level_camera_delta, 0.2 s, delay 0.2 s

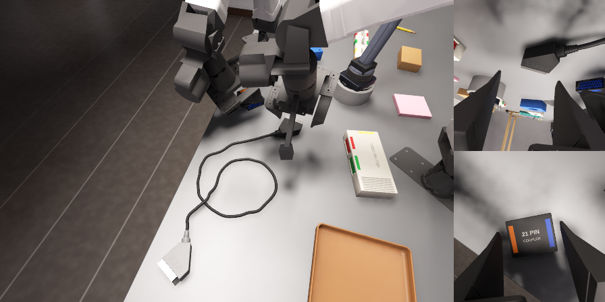R 63 449 538, 41 89 21, 48 -1 -88, 75. L 152 426 410, 30 83 47, -89 7 44, 70. Camera 485, 0 80 60, 100 1 0

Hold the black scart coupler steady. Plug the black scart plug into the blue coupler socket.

R495470503498545506500 L500500500
